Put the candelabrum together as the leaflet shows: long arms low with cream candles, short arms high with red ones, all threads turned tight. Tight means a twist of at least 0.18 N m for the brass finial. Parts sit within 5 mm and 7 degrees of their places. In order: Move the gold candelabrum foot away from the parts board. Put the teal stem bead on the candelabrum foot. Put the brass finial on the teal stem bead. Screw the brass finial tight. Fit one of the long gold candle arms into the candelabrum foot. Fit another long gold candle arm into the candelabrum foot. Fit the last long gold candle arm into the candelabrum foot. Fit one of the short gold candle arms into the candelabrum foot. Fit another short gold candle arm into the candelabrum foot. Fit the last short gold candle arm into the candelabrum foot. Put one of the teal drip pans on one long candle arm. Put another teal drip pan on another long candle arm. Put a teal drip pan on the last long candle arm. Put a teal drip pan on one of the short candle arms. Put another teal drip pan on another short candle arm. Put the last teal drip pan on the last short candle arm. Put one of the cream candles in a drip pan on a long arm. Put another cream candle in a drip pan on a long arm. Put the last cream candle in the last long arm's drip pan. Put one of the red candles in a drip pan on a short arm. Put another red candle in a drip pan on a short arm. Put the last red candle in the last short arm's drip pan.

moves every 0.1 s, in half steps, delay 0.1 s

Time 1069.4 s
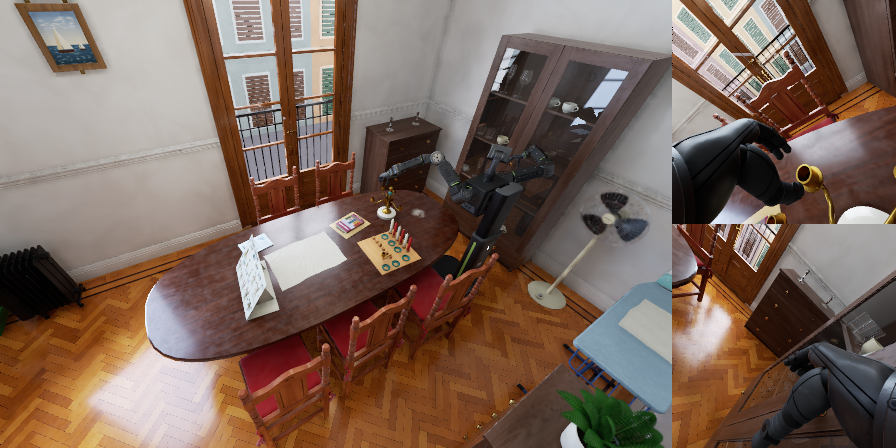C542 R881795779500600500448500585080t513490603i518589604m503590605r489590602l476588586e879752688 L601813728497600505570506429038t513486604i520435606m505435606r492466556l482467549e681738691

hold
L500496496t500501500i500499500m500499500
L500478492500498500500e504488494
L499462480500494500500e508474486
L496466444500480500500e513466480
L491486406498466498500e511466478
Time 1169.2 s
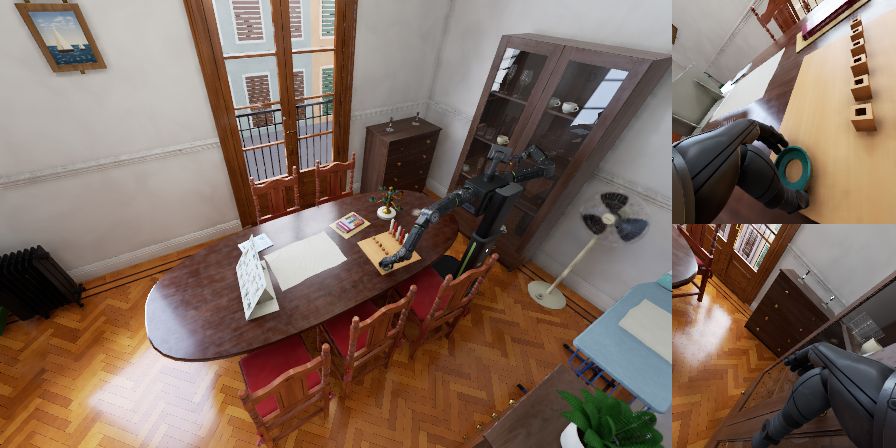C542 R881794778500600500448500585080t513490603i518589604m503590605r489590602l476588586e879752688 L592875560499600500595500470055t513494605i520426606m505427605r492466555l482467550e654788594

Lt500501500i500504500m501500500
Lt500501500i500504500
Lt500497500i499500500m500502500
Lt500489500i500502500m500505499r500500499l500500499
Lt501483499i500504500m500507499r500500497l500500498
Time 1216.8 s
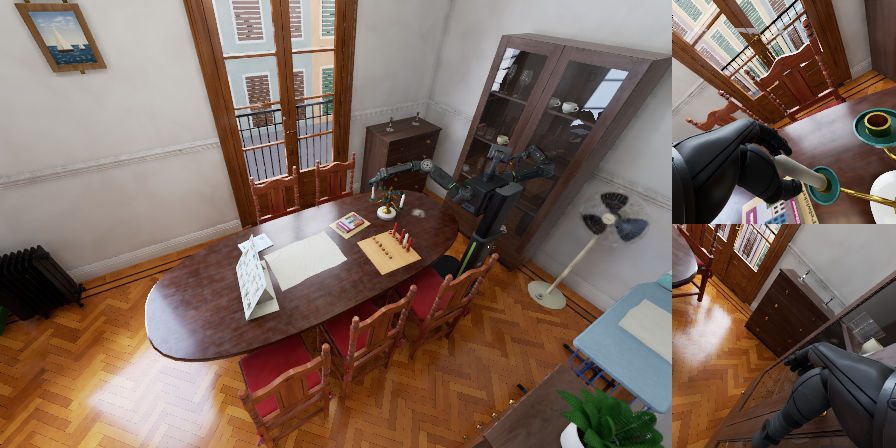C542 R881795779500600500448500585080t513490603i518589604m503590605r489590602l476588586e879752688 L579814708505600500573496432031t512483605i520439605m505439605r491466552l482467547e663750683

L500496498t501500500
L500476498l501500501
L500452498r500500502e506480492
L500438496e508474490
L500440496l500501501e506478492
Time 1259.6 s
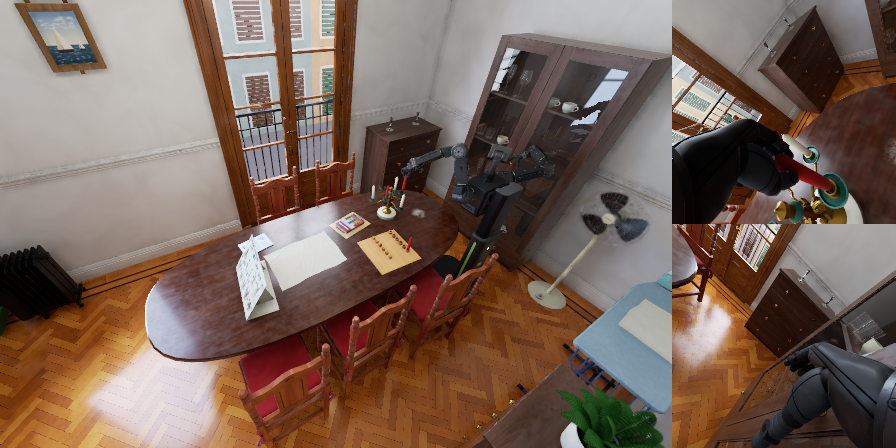C542 R881795779500600500448500585080t513490603i518589604m503590605r489590602l476588586e879752688 L639791711494600500513501401013t512472604i520446605m505447606r492464547l482465543e700710665

L498514494e494502502
Lt500488496i499506498m500507497e496502500
Lt500490498i499505499m500506498
Lt500490497
hold
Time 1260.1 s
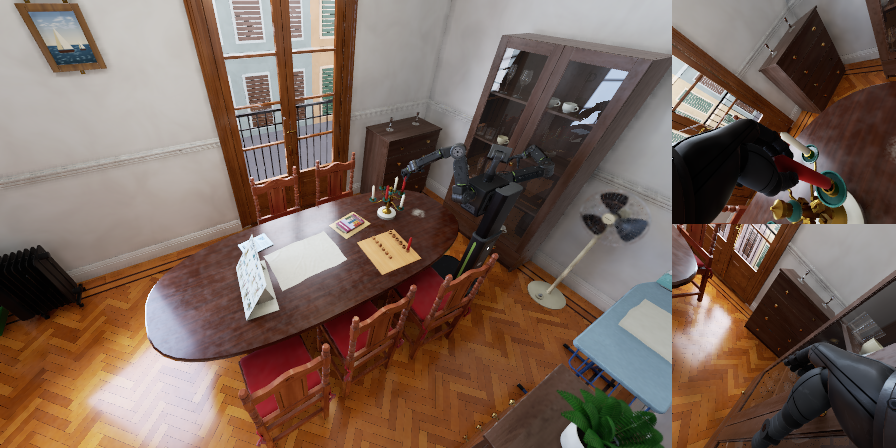C542 R881795779500600500448500585080t513490603i518589604m503590605r489590602l476588586e879752688 L639793710493600502513502401013t512473605i519447605m505448606r492464547l482465543e699710665

hold
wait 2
L500500496t501488496
Lm500506497
hold
Lt501488497
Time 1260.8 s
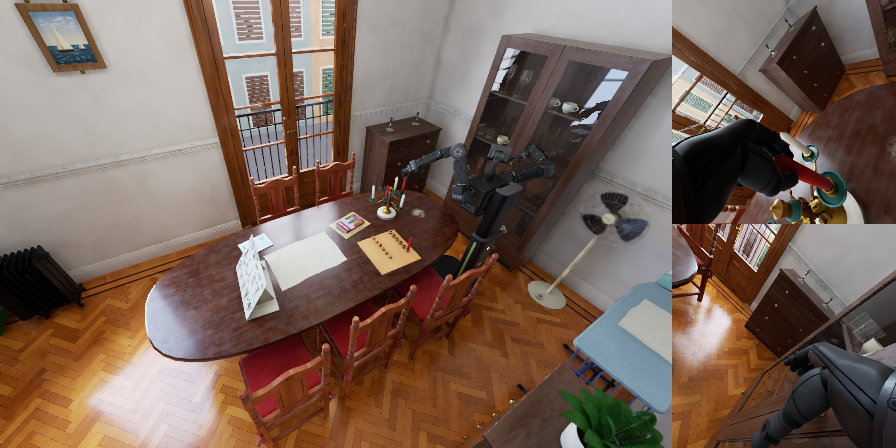C542 R881795779500600500448500585080t513490603i518589604m503590605r489590602l476588586e879752688 L639793710493600502513502401013t512473604i519447605m505448605r492464547l482465543e699710665

hold
hold
L500500496t501487496i499506498
L500502496
L500504496m500507498
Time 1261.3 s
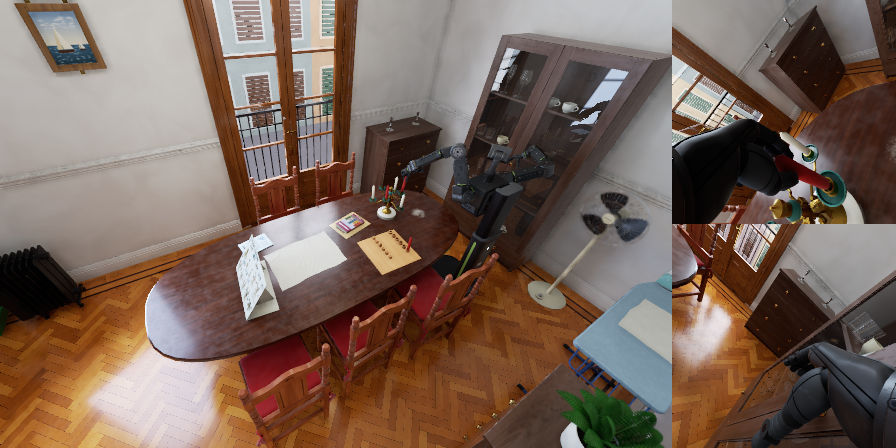C542 R881795779500600500448500585080t513490603i518589604m503590605r489590602l476588586e879752688 L639793710493600502513502401013t512473605i519447605m505448605r492464547l482465543e699710665

L500506496t502486496
L498508496e498502506
L498510496e498504508
Le498502506
L500506498i499507498m500507497
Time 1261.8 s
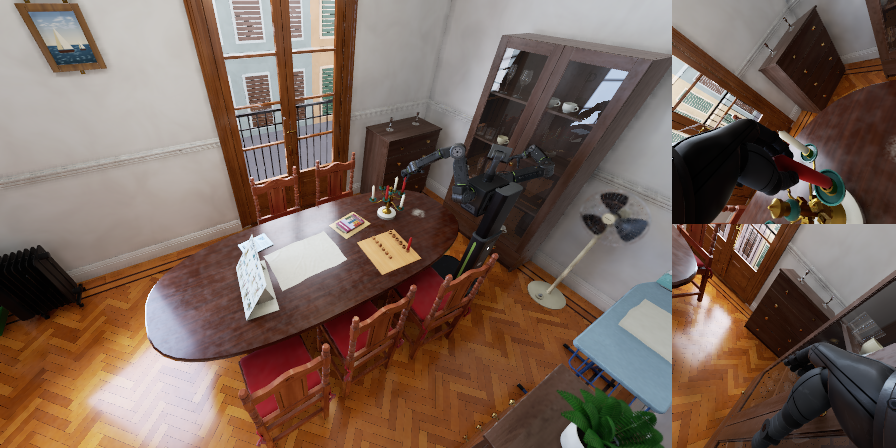C542 R881795779500600500448500585080t513490603i518589604m503590605r489590602l476588586e879752688 L639795710493600502513503401013t512473605i519447605m505448606r492464547l482465543e699710666

Lt501485495m500508496
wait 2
L498496498
L500486498
L500480498e508494488
L500478498
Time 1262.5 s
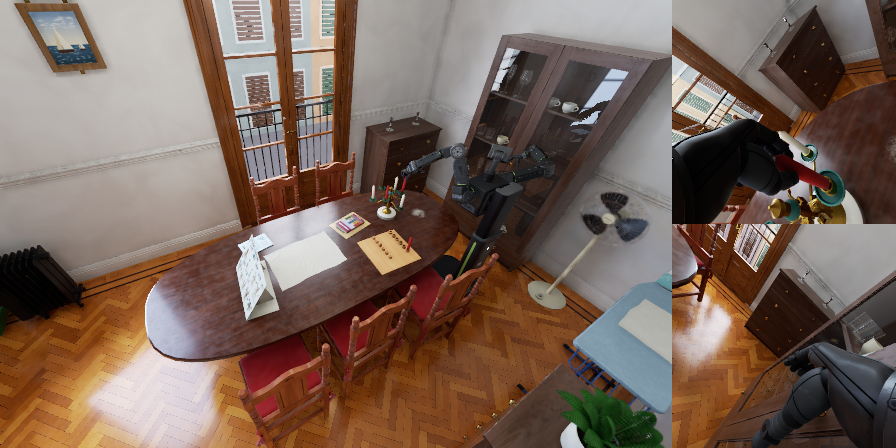C542 R881795779500600500448500585080t513490603i518589604m503590605r489590602l476588586e879752688 L639793710493600501513502401013t512473605i519447605m505448605r492464547l482465543e700710665

L500482496
L500490496
hold
hold
L498506498
L496512500498500498500
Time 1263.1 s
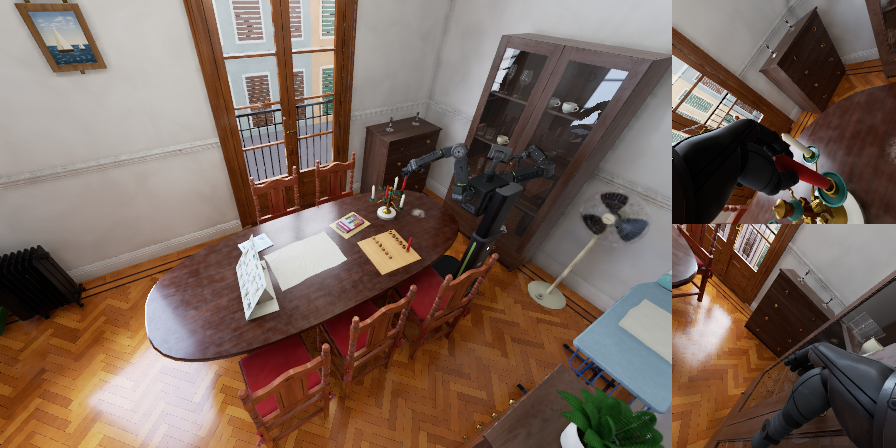C542 R881795779500600500448500585080t513490603i518589604m503590605r489590602l476588586e879752688 L639791710493600502513502401013t512473605i519447605m505448605r492464547l482465543e700709664

L496512500
hold
hold
hold
L500500496
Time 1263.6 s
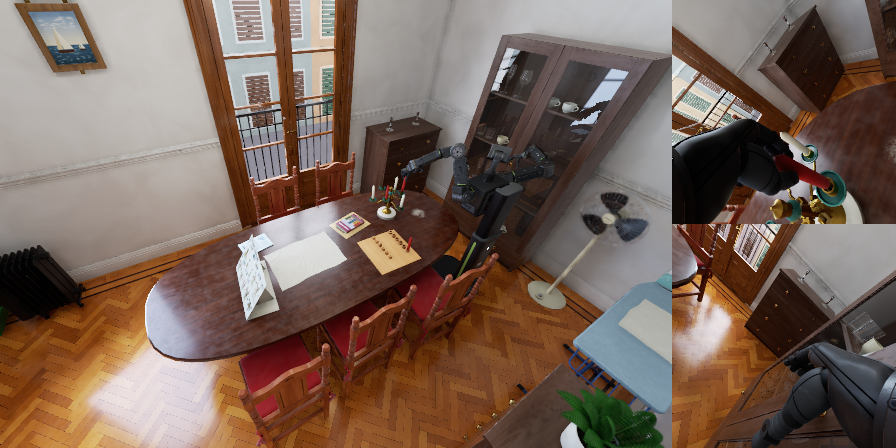C542 R881795779500600500448500585080t513490603i518589604m503590605r489590602l476588586e879752688 L639793710494600501513501401013t512473605i519447605m505448605r492464547l482465543e699710665

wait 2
L500500496
L500502494
hold
L498504494
L498504496
L498506498
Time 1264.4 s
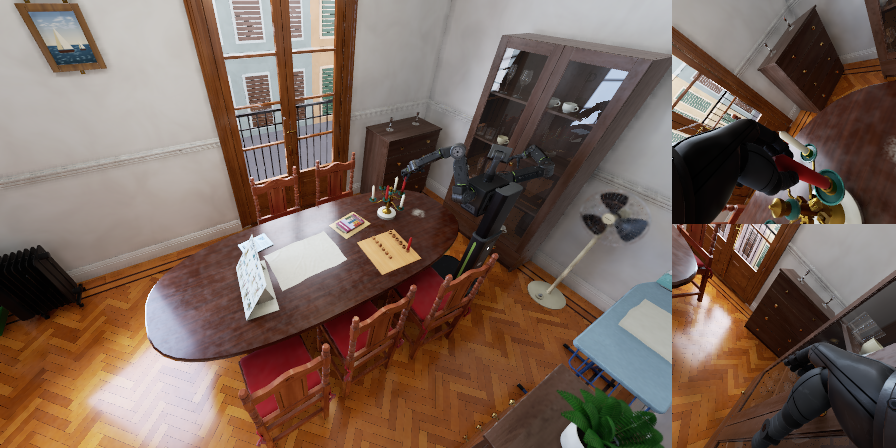C542 R881795779500600500448500585080t513490603i518589604m503590605r489590602l476588586e879752688 L639794710494600501513501401013t512473605i519447605m505448605r492464547l482465543e699710665

L498508498
L498510498
hold
hold
hold
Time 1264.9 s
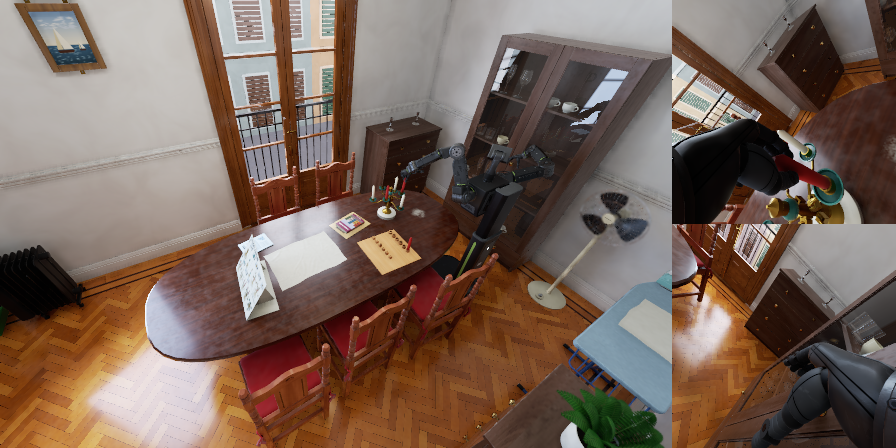C542 R881795779500600500448500585080t513490603i518589604m503590605r489590602l476588586e879752688 L638796710494600501513501401013t512473605i519447605m505448605r492464547l482465543e698710665

L500500496
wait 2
L498510496i499508497m500507497e500506512
L498522496e495508518
L498526498
L498522498
hold
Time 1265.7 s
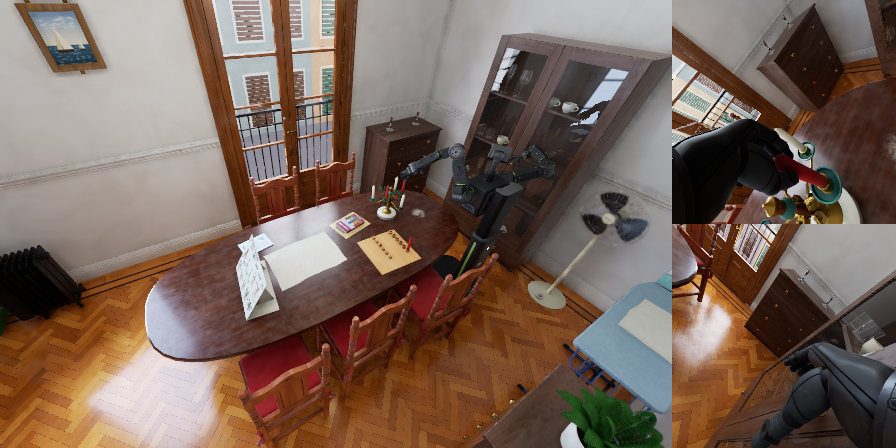C542 R881795779500600500448500585080t513490603i518589604m503590605r489590602l476588586e879752688 L638799710494600501513501401013t512473605i520447605m505448605r492464547l482465543e697712668

L498506496
hold
hold
L500500498
hold
Lt501492498i500504499m500504499
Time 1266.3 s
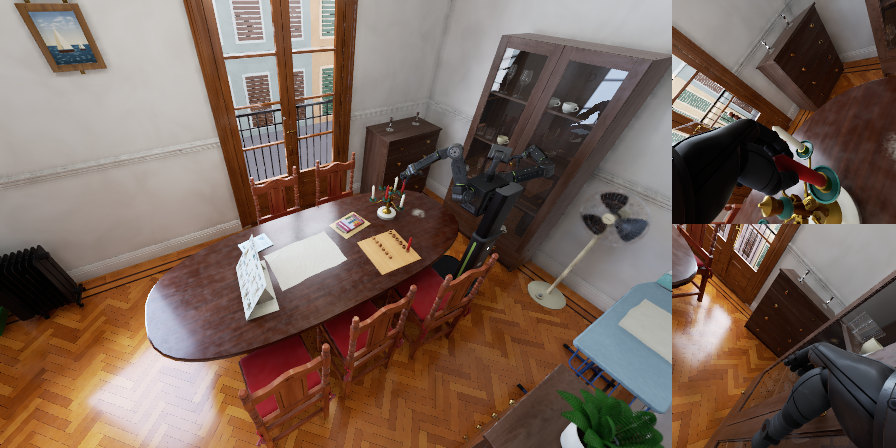C542 R881795779500600500448500585080t513490603i518589604m503590605r489590602l476588586e879752688 L638800710494600501513501401013t512473605i520447605m505448605r492464547l482465543e696712668

Lt500501500i500501500m500501500
Li500499500m500499500
Lt500501500i500498500m500498500
Lt500501500i500497500m500497500
Lt500502500i500497500m500497500
Lt500509499i500492500m500492499r500501503l500500502
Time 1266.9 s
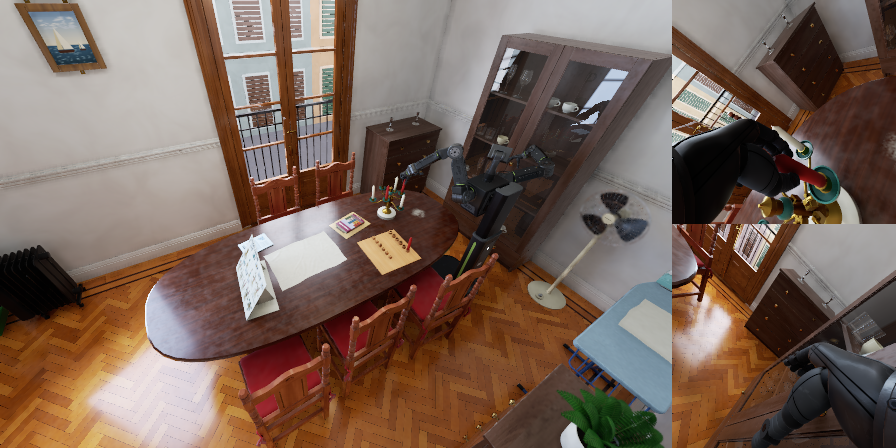C542 R881795779500600500448500585080t513490603i518589604m503590605r489590602l476588586e879752688 L638800710494600501513501401019t512476605i520444605m505444605r492464547l482465543e696712668

Lm500494500l500501503
Lt500506499i500497500r500502506l500501505
Lt500502500r500500504l500501504
L500486496r500500502
L500462496r500500502e516490487
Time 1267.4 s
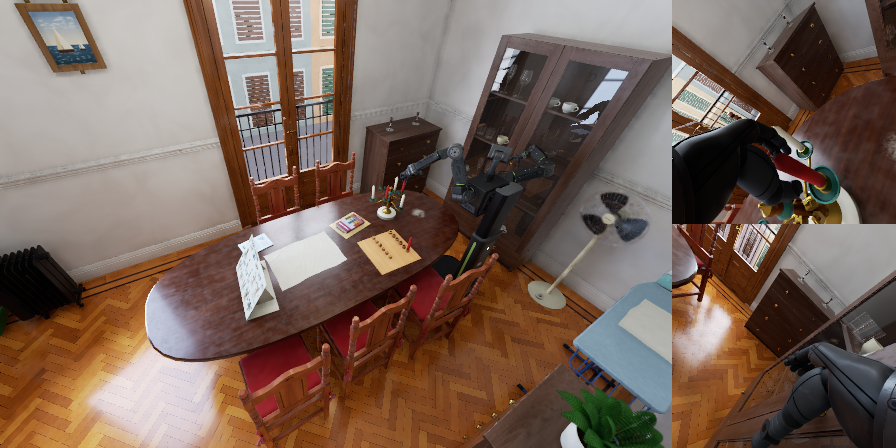C542 R881795779500600500448500585080t513490603i518589604m503590605r489590602l476588586e879752688 L638800710494600501513501401032t512483604i520438605m506438605r492465553l482467548e696712668

L500444498r500501502l500500501e521484477
L500438498r500500502e521484473
L498450496498500500500r500500502l501500501e517488479
L498470496e510494488
Le504496494
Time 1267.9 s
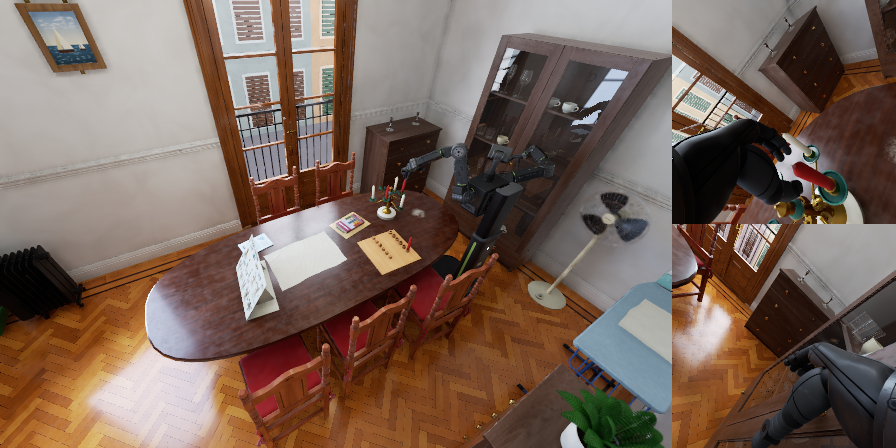C542 R881795779500600500448500585080t513490603i518589604m503590605r489590602l476588586e879752688 L638789710494600500513501401032t512483604i520439605m506438605r492466556l482467549e700709663

L498496498
hold
hold
L498480490t500501500i500499500m500499500e506494488
L499466480502498500500e511488472
L500480446502494500500
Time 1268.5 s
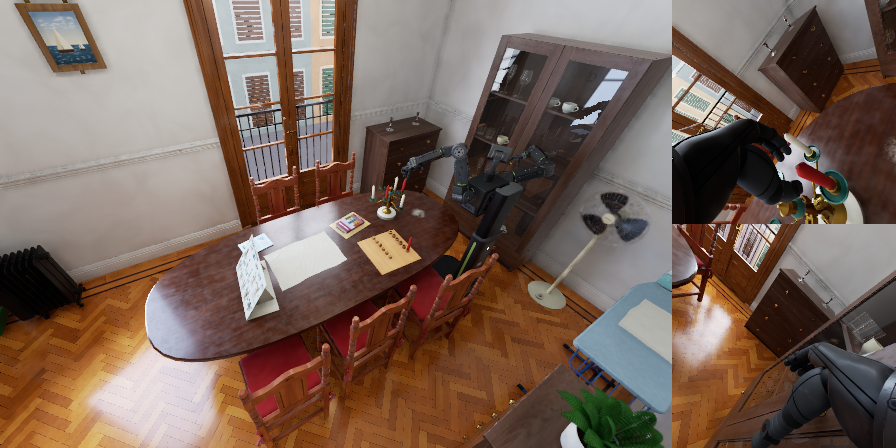C542 R881795779500600500448500585080t513490603i518589604m503590605r489590602l476588586e879752688 L638787710494600500513500401033t512484604i520438605m506438605r492466556l482467550e701708661

L499508412502490498500e505486458
L500538386500488498500e501492474
L498554378500488496500e496500496
L498564374498486498500e490506512
L498566374498486498500e477514523
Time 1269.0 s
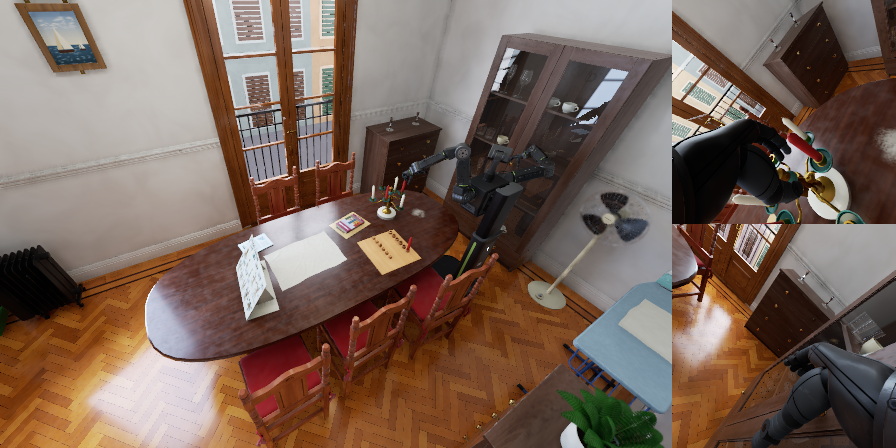C542 R881795779500600500448500585080t513490603i518589604m503590605r489590602l476588586e879752688 L638792690495600501520502402034t512484604i520438605m506438605r492466556l482467550e701707656

L498566372498486498500e464514513
L498566372498486498500e448516504
L498566370498486498500e436518490
L498566370500486498500e429518468
L498568370498486498500e426520452
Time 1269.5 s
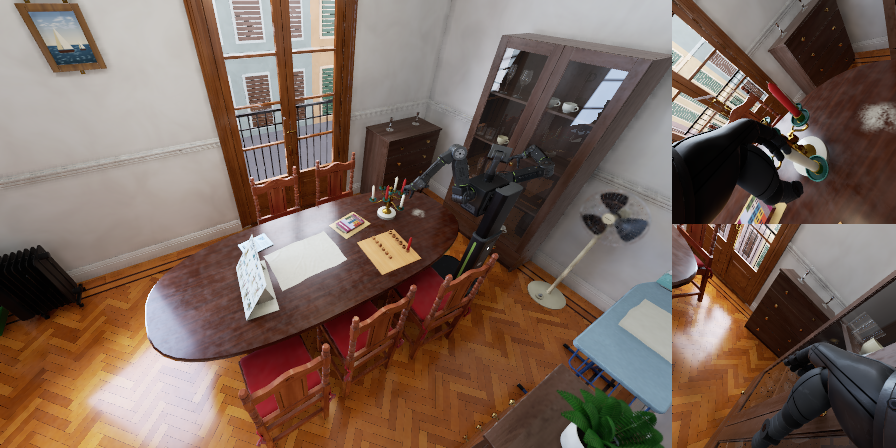C542 R881795779500600500448500585080t513490603i518589604m503590605r489590602l476588586e879752688 L638805664497600500530501405034t512484604i520438605m506438605r492466556l482467550e690710655

L500568372498484498500e417532461
L500568372498484498500e407546479
L498566372498486498500e405552469
L498566372498486498500
L498566370498486498500
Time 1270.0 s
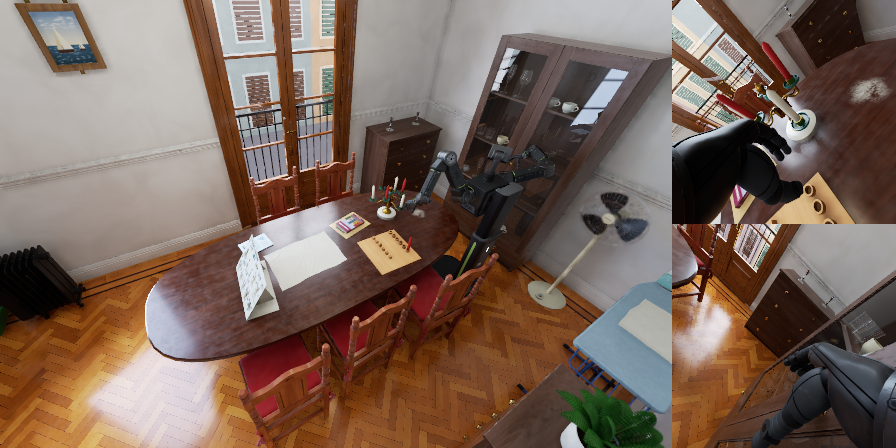C542 R881795779500600500448500585080t513490603i518589604m503590605r489590602l476588586e879752688 L638819638498600501540502408034t512484604i520438605m506438605r492466556l482467550e671718645

L498568370498486498500
L498566370498486498500
L500564376498486498500
L500560386498486498500
L501548408498490500500
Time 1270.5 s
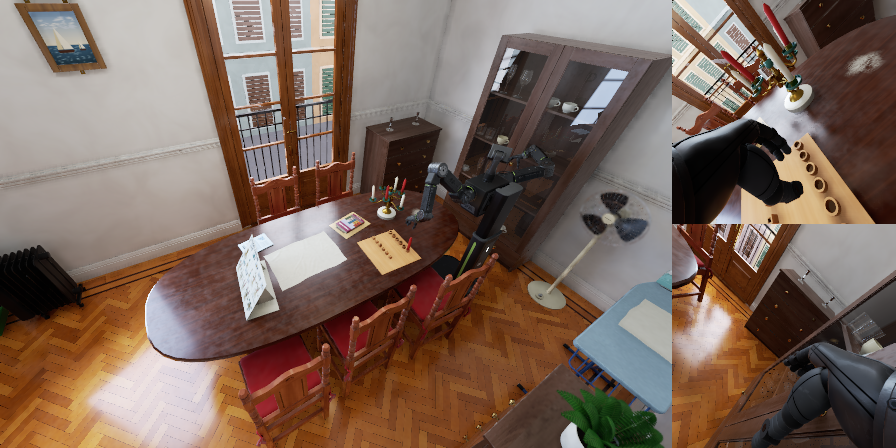C542 R881794779500600500448500585080t513490603i518589604m503590605r489590602l476588586e879752688 L637833611500600501549501413034t512484604i520438605m506438605r492466556l482467550e658731627

L500536432498492500500
L499520460
hold
hold
hold
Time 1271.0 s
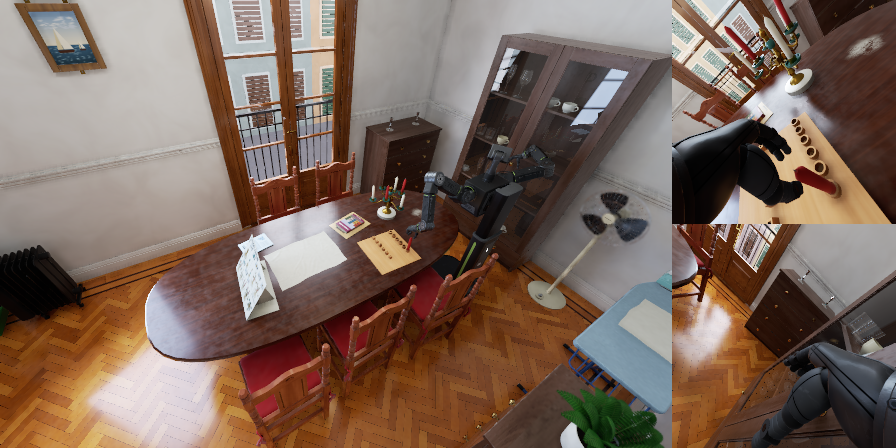C542 R881794778500600500448500585080t513490603i518589604m503590605r489590602l476588586e879752688 L637839600500600501553501415034t512484604i520438605m506438605r492466556l482467550e655736621

L500500500
hold
hold
hold
L500500502
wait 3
L500514500
L500530500e488522492
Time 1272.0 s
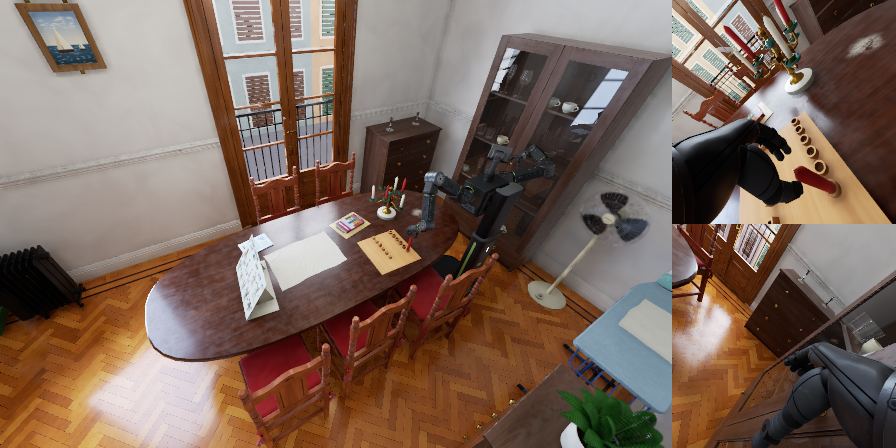C542 R881794779500600500448500585080t513490603i518589604m503590605r489590602l476588586e879752688 L637839601500600500553500415034t512484604i520438605m506438605r492466556l482467550e655736621

L500542500e480536493
L500546498e478538493
L500542498
L502536500
L502524500
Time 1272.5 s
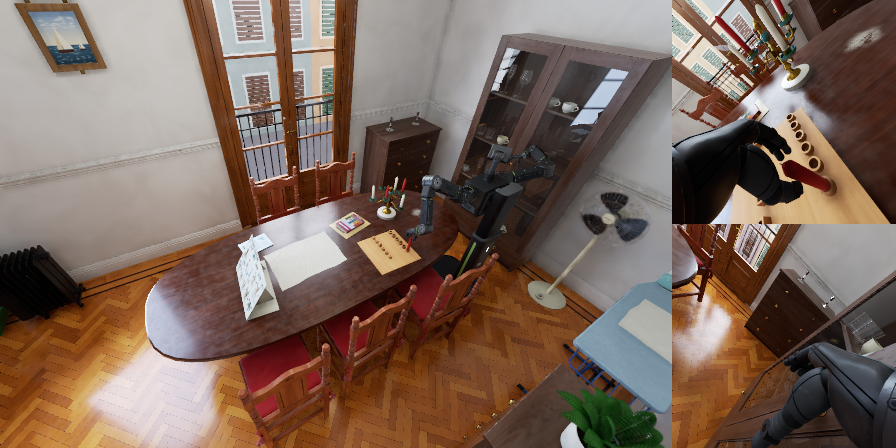C542 R881794779500600500448500585080t513490603i518589604m503590605r489590602l476588586e879752688 L637847601500600500553500415034t512484604i520438605m506438605r492466556l482467550e651743619

hold
hold
hold
Lt500497500i500502500m500503500
Lt500495500i500504500m500505500
Lm500505500
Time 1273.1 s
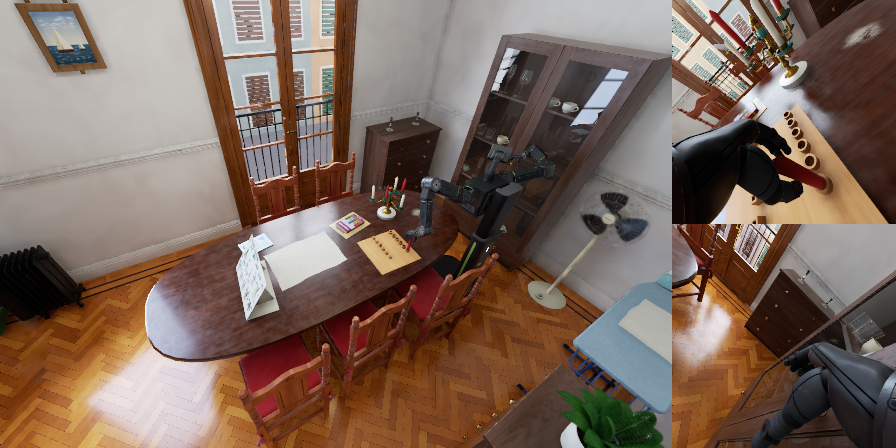C542 R881794779500600500448500585080t513490603i518589604m503590605r489590602l476588586e879752688 L637849601500600500553500415029t512482604i520439605m506440605r492466556l482467550e651744618

Lt500495500i500504500m500506500
Lt500496500i500504500m500505500
Lt500496500i500504500m500506500
Lt500496500i500504500m500506500
Lt500496500i500504500m500506500
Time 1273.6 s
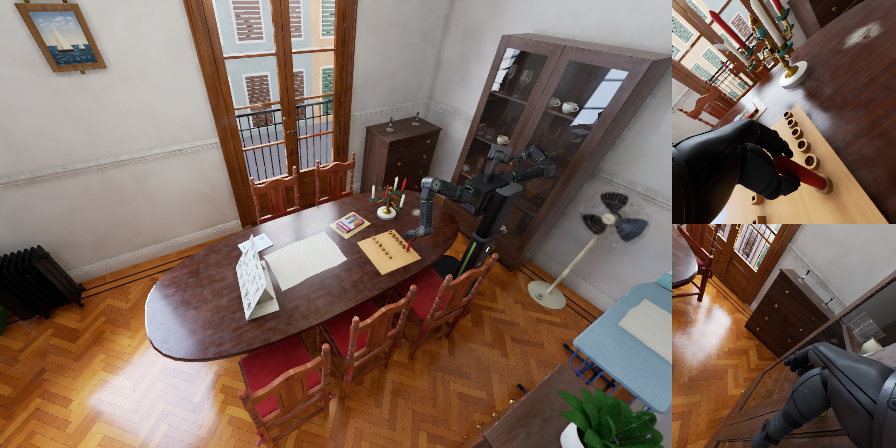C542 R881794779500600500448500585080t513490603i518589604m503590605r489590602l476588586e879752688 L637849601500600500553500415017t512476605i520445605m506448606r492466556l482467550e651744618

Lt500501500i500504500m500500499
Li500504501
Li500504500
Li500506500
Lt501494499i499502499m500502500
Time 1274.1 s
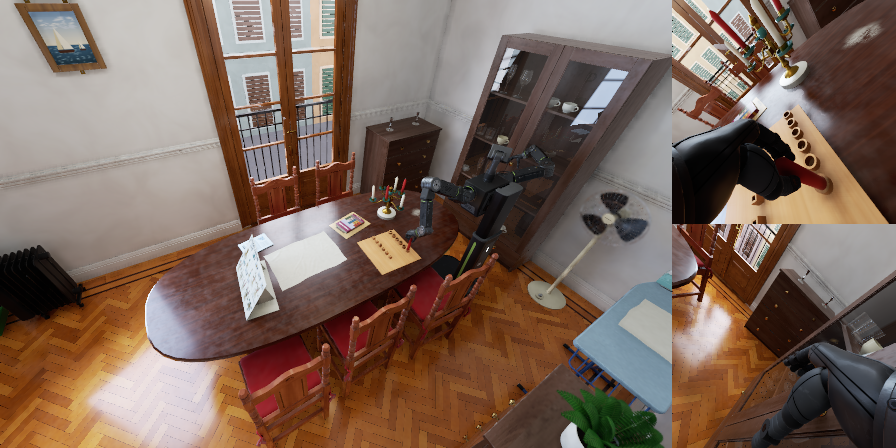C542 R881794779500600500448500585080t513490603i518589604m503590605r489590602l476588586e879752688 L637849601500600500553500415016t512478605i520451606m506448605r492466556l482467550e651744618

Lt501489498i499503499m499504499r500500498l500500499
Li499502499l500500498
Li499504499r500500497
Lt501491498i499506498l500500498
Lt501489497m500505498r500500498l500500498
Lr500500498
Lr500500498l500500498
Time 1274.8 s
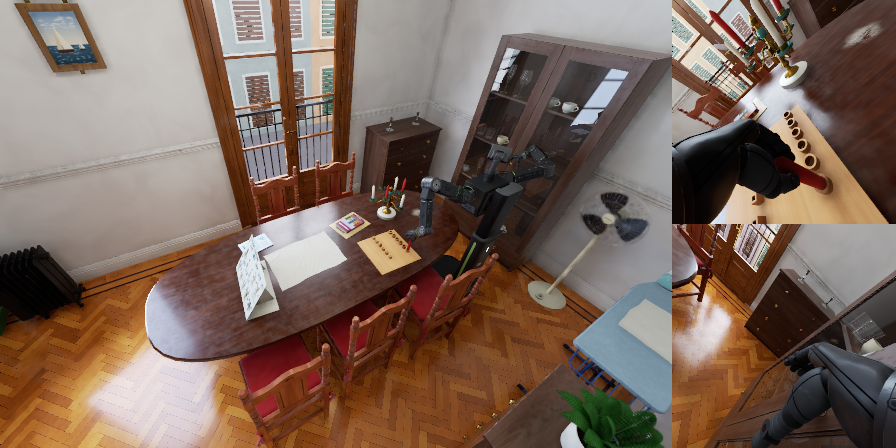C542 R881794779500600500448500585080t513490603i518589604m503590605r489590602l476588586e879752688 L637849601500600500553500415013t512476605i520450606m505449605r492466552l482467546e651744618

Lr500500498
L500492500
L500478500t501490497r499500498l500499498
L500460500
L500446500
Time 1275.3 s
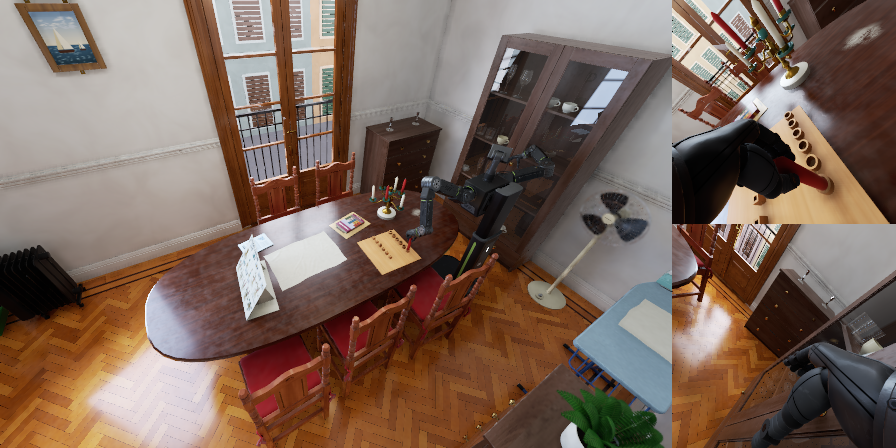C542 R881794778500600500448500585080t513490603i518589604m503590605r489590602l476588586e879752688 L637846601500600500553500415013t512476604i520450606m505449605r491466549l482466544e652742619

L500424502r500499499l500499499
L498400506
L491388526500498500500t501489497r500499499e548422560
L482392559t501487496i498507497r500499499e562414568
L473404591500498498500t501486496i498508497m500506497e565420582
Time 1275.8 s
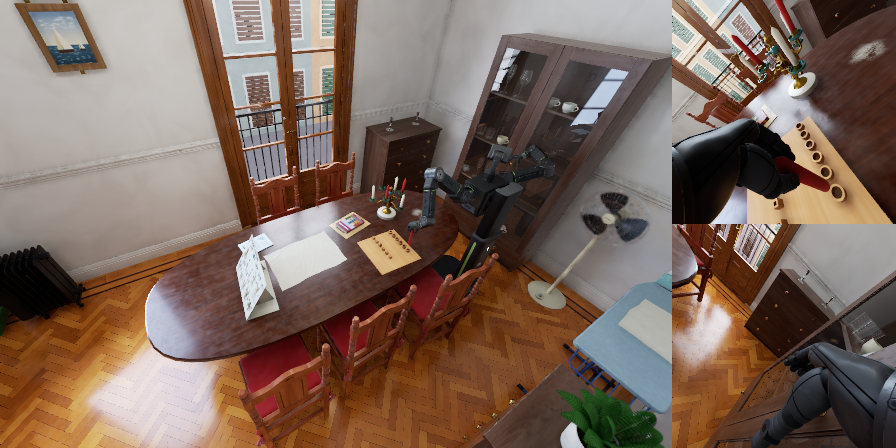C542 R881794778500600500448500585080t513490603i518589604m503590605r489590602l476588586e879752688 L636827605500600500553500416013t512475604i520450606m505449605r492465548l482465543e659729630

L468418611500498498500t501485496m500507497r500499499
L464428623500498498500
L462434627m500506497
L462434627500498500500
L462434627500498500500
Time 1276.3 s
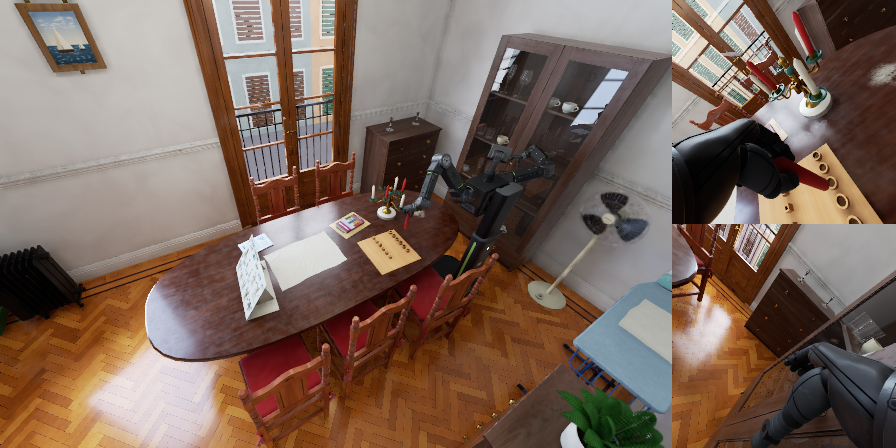C542 R881795779500600500448500585080t513490603i518589604m503590605r489590602l476588586e879752688 L629811630501600499555499416013t512475605i520450605m505449605r492464547l482465543e672719653

L464434627500498500500e565490594
L462436627500498500500e565496586
L462436627502496500500e561502578
L462436627e556506570
L462434627502498498500e553494538
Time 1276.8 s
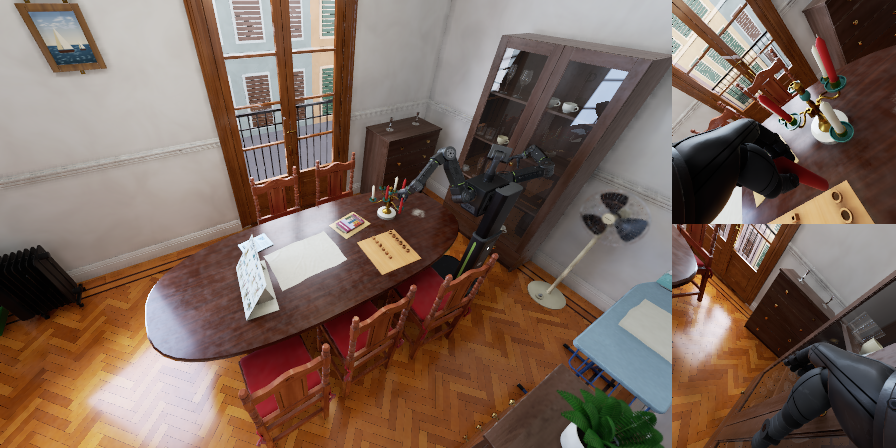C542 R881795779500600500448500585080t513490603i518589604m503590605r489590602l476588586e879752688 L621797656501600498557497418013t512475605i520450605m505449605r492464547l482465543e685718671

L462434627500498498500e548480504
L460434627e537472477
L460432625e523474469
L460430625502498502500e509484478
L458430627502496502500e498498496
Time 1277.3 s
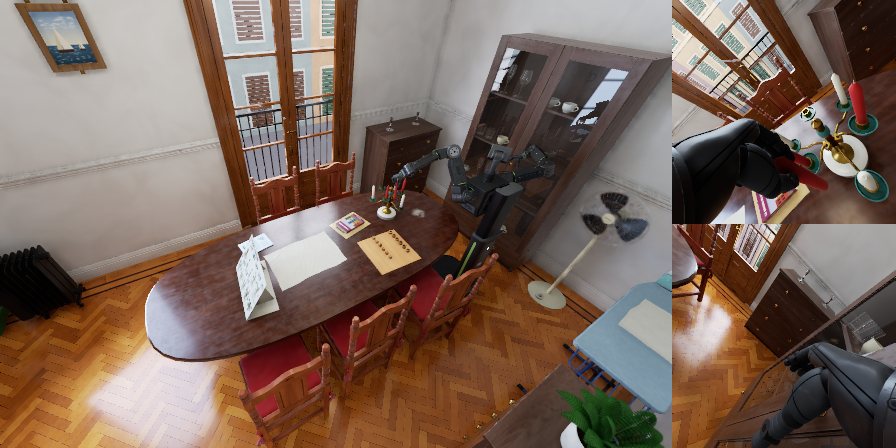C542 R881795779500600500448500585080t513490603i518589604m503590605r489590602l476588586e879752688 L614783683503600496557495418013t511475605i520450605m505449605r492464547l482465543e692715670

L458430627e488512514
L460432627502496502500e479526529
L460436627e471540543
L458444629502498500500
L460474627502498500500
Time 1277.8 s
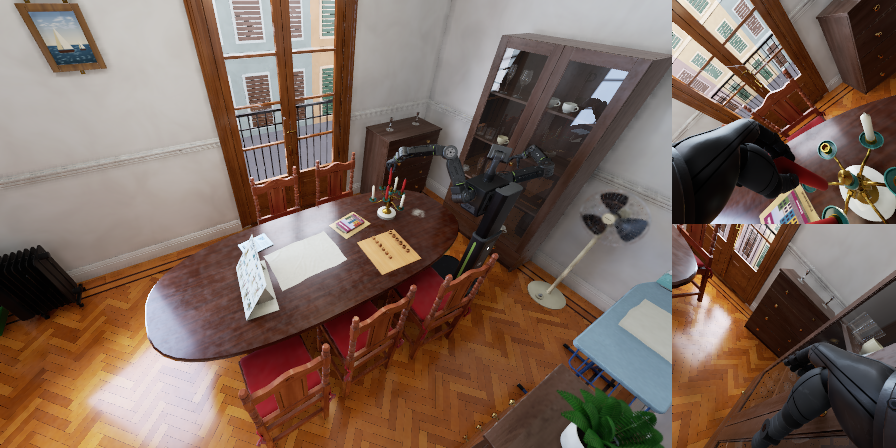C542 R881795779500600500448500585080t513490603i518589604m503590605r489590602l476588586e879752688 L606770711502600496559495420013t511475605i520450605m505449605r492464547l482465543e688721677

L462516621500498500500
L469560599
L476594567502498500500t503486495
L485602536e483538525
L494588514
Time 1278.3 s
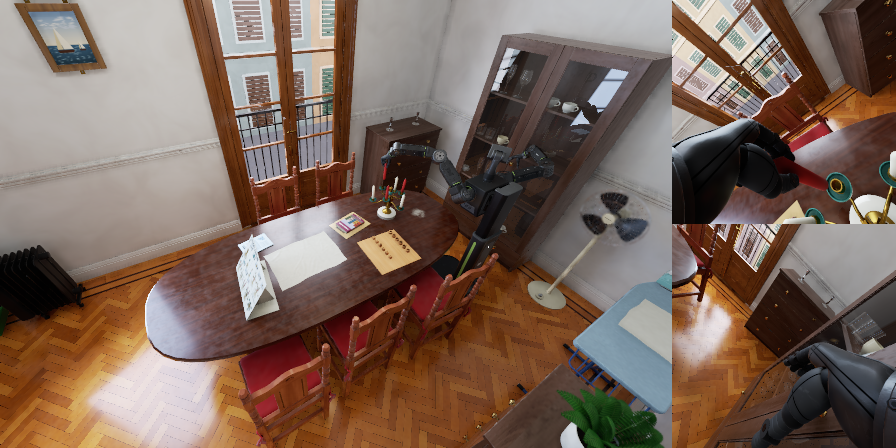C542 R881795779500600500448500585080t513490603i518589604m503590605r489590602l476588586e879752688 L600781731503600495560494421013t512475604i520450605m505449605r492464547l482465543e680734687

L496560500
hold
Lt501490498i499506498m500504499
hold
hold
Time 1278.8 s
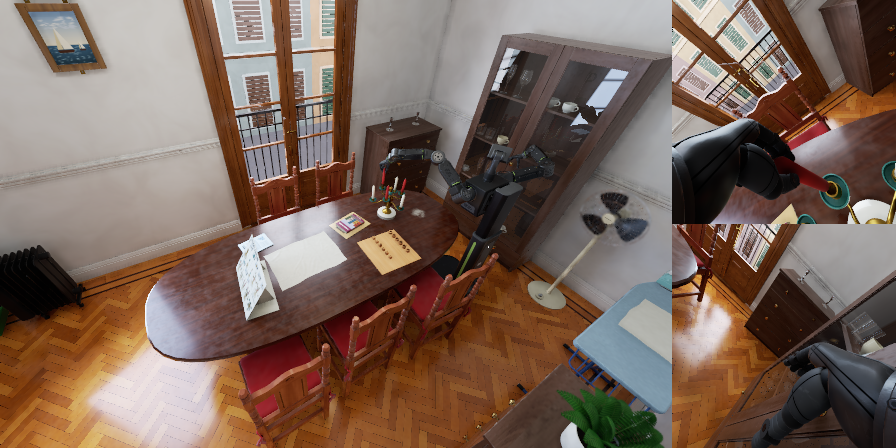C542 R881795779500600500448500585080t513490603i518589604m503590605r489590602l476588586e879752688 L600789731503600496561495421013t512476604i520450605m505449605r492464547l482465543e679736688

L500500496
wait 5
L498498494
hold
hold
hold
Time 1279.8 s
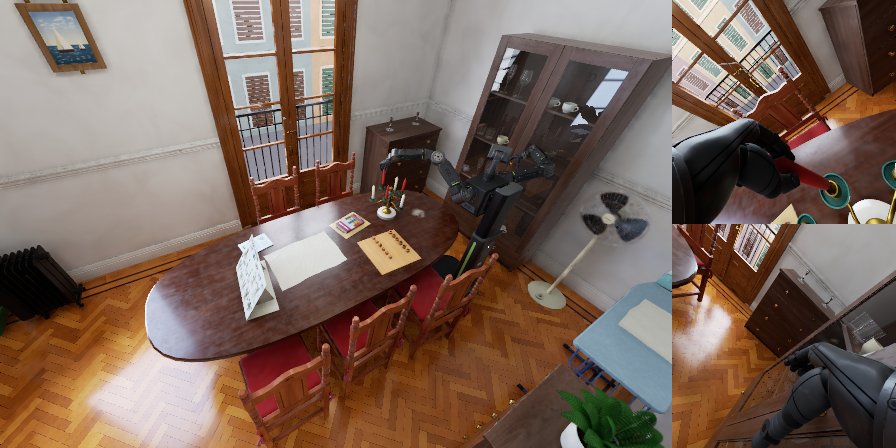C542 R881795779500600500448500585080t513490603i518589604m503590605r489590602l476588586e879752688 L599789731503600496561495421013t512476605i520450605m505449605r492464547l482465543e679736688

L502510496
L504520496498500502500
L506526496
L504522496
L502514494
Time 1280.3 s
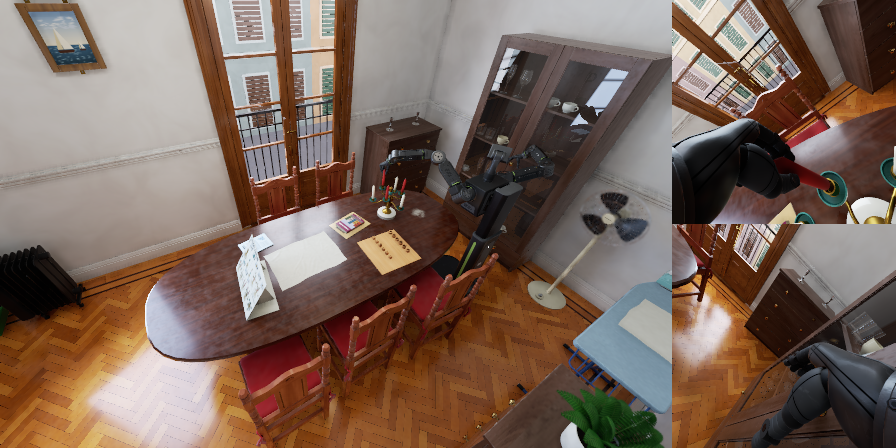C542 R881795779500600500448500585080t513490603i518589604m503590605r489590602l476588586e879752688 L600792731502600495561495421013t512476605i520450605m505449605r492464547l482465543e681736689

hold
L500502496
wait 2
L500504496
L500510496
L500512496
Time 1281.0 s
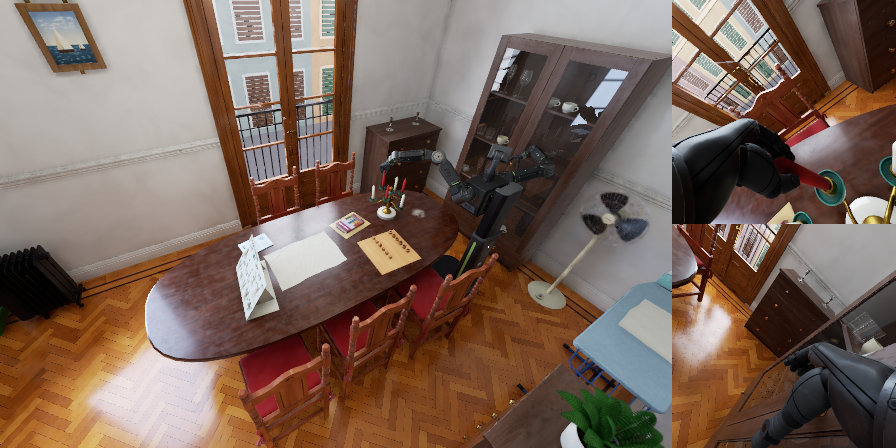C542 R881795779500600500448500585080t513490603i518589604m503590605r489590602l476588586e879752688 L601794730502600495561495421013t512476605i520450605m505449605r492464547l482465543e681736689

L500512498
L500508498
hold
hold
hold
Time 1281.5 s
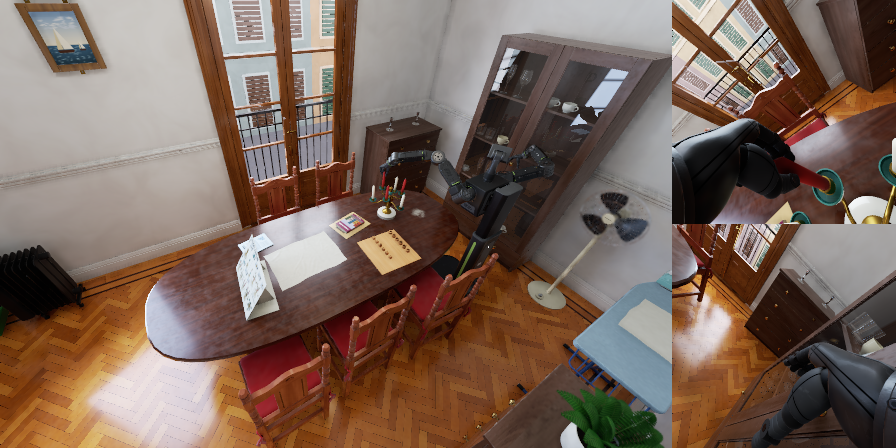C542 R881795779500600500448500585080t513490603i518589604m503590605r489590602l476588586e879752688 L601796730502600495561495421013t512476605i520450605m505449605r492464547l482465543e681737690

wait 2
L500510496
L500522494
L500526494
L500522496
hold
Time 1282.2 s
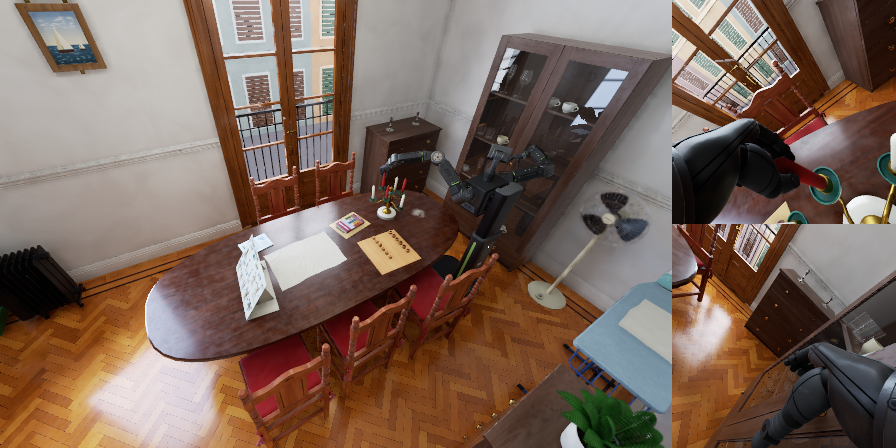C542 R881795779500600500448500585080t513490603i518589604m503590605r489590602l476588586e879752688 L601799730502600495561495421013t512476605i520450605m505449605r492464547l482465543e680737690

hold
L500502496
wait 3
Lt500495499i500503499m500503499
Lt500501500i500501500m500501500
Li500499500m500499500
Lt500501500i500498500m500498500
Lt500502500i500497500m500497500
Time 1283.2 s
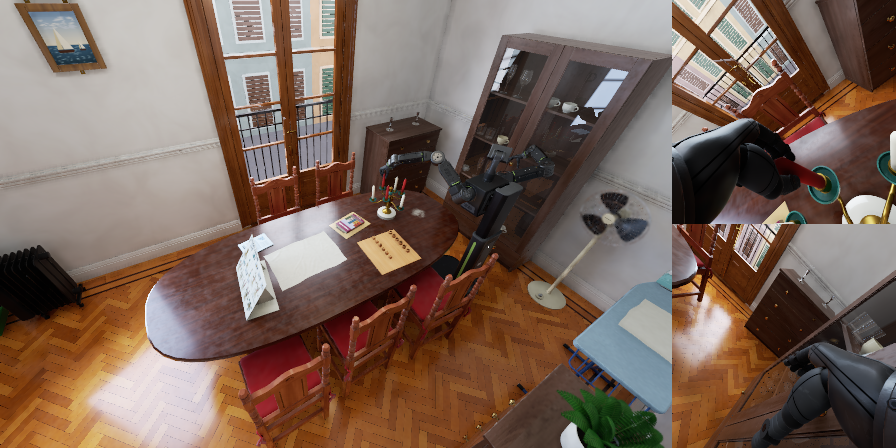C542 R881795779500600500448500585080t513490603i518589604m503590605r489590602l476588586e879752688 L601800730502600495561495421016t512478605i520449606m505448605r492464547l482465543e680738690

Lt500503500i500497500m500497500
Lt500507500i500490500m500492500r500500502l500501503
Lt501505500r500501503
Lt501503500m500494500r500502506l501502505
Ll500500503
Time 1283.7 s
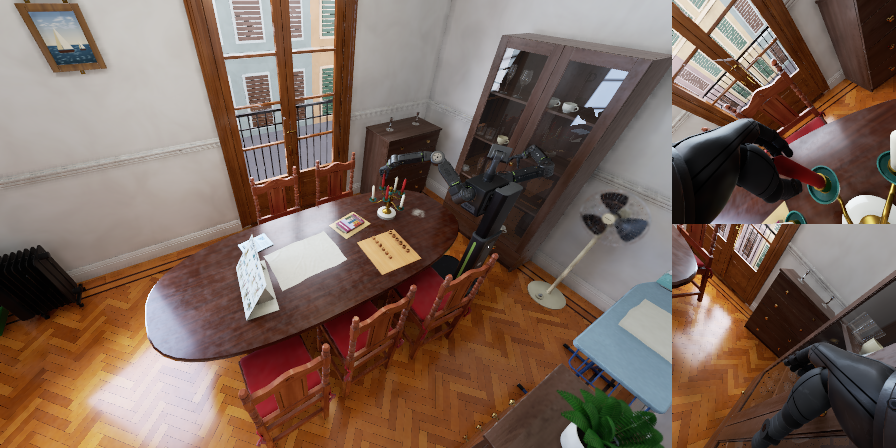C542 R881795779500600500448500585080t513490603i518589604m503590605r489590602l476588586e879752688 L601800730502600495561495421031t512483605i520439606m505440605r492465549l481466545e680738690

Lm500499500r500500503l500500502
Lt500499500r500500502l500500501
L498486498r500500502l500500501e498494494
L498462498e500488490
L498444498l500500501
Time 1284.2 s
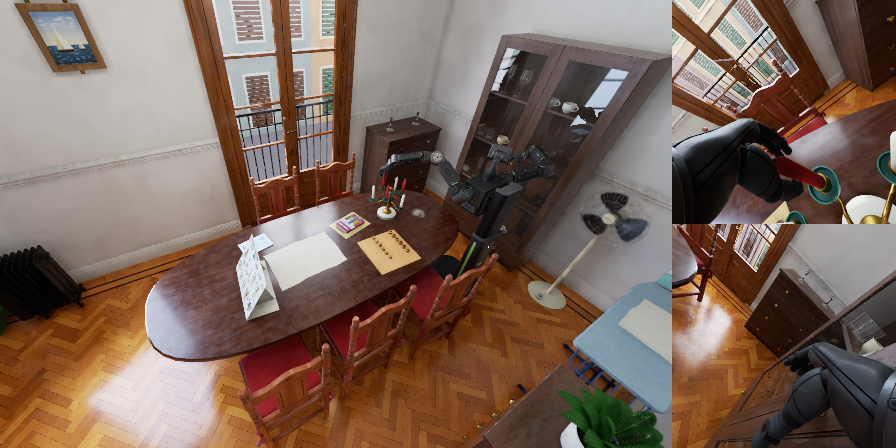C542 R881795779500600500448500585080t513490603i518589604m503590605r489590602l476588586e879752688 L601798730502600495561495421032t513483605i520438606m505438605r492466555l481466549e680737690

L500436496r500500501l501501501
L500448496l501501501
hold
hold
L498496498
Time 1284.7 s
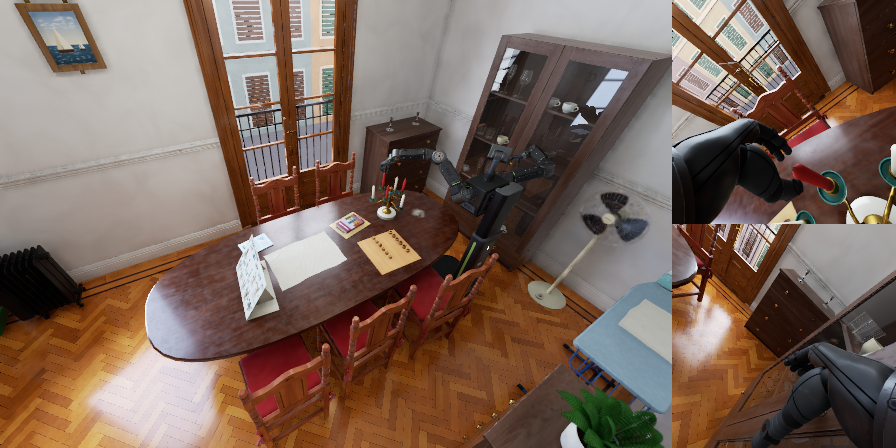C542 R881795779500600500448500585080t513490603i518589604m503590605r489590602l476588586e879752688 L601789730502600495561495421032t513483605i520438606m505438605r492466556l482467550e681735688

hold
L500498496
L500496496
L502476492
L505454482
L518438451e523450469
